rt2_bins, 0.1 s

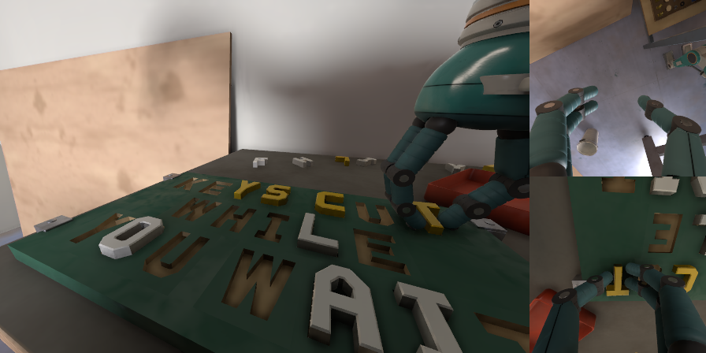R 394 -80 34, 2 4 -100, -8 100 4, 17, tips 0 -16 144, 12 19 146, -12 17 146. L 251 637 152, 0 0 -100, -43 -90 0, 56, tips 0 37 145, 12 -35 147, -12 -36 146. Base. Camera 183 32 132, 88 32 -34, 34 -94 0

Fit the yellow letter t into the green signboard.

0 128 127 130 128 128 128 211 128 127 128 128 128 128 128 128 128 128 128 128 128 128 128 142 128 128 128 128 128 128 128 128 128 128 128 128
